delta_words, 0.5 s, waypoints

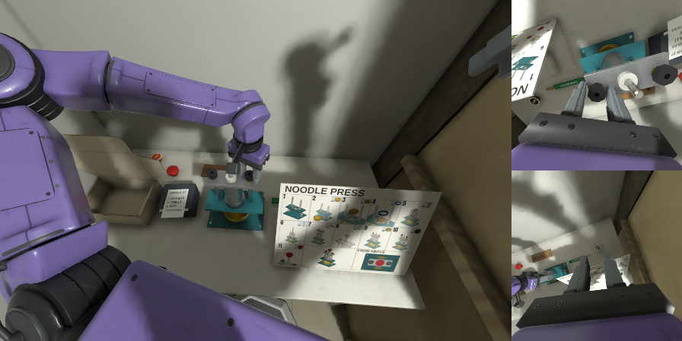R 336 119 283, 12 87 49, 97 0 -23, 28. L -18 443 331, 0 100 0, -86 0 51, 39. Base. Camera 693, 0 79 62, 100 0 0

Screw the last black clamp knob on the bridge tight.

R right 0 L near 1 ccw 25 close 1 B500500500
